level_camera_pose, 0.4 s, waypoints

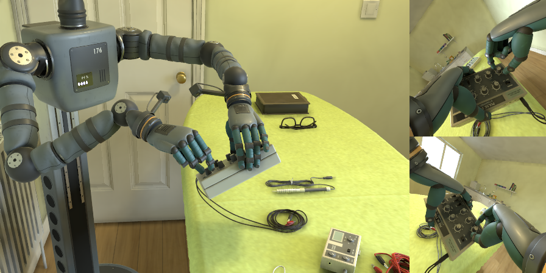R 10 432 779, 60 79 -15, 56 -55 -62, 10, tips 15 30 124, 15 66 125, 7 43 68, -10 40 61, -22 40 55. L 88 436 816, 6 94 -35, -9 35 93, 96, tips 16 7 123, 21 -110 120, 4 -110 123, -12 -112 119, -31 -124 85. Camera 610, 1 42 91, 100 -2 0
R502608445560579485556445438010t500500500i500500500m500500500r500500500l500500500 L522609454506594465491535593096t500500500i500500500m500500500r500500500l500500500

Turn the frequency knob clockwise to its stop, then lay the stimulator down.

R499605446560579485556445438009t500500501i500499501m500499504r500501504l500500502 L522609454506593465489536593087t500464501i500512503m501512501r501505502
